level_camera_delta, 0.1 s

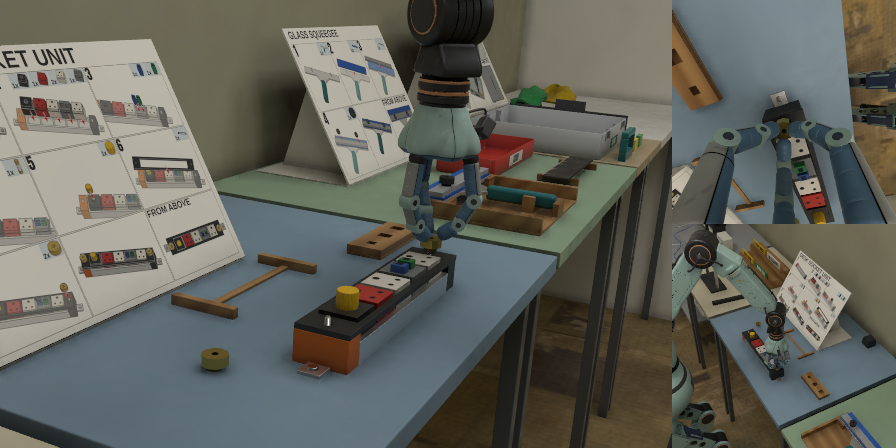R 131 274 1004, 0 100 0, 26 0 -96, 13, tips 0 -15 145, 13 7 144, -12 7 146. Base. Camera 1145, 2 26 96, 100 -6 0

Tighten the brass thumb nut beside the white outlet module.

R500504500500541500487t500505498i494497498m508496496
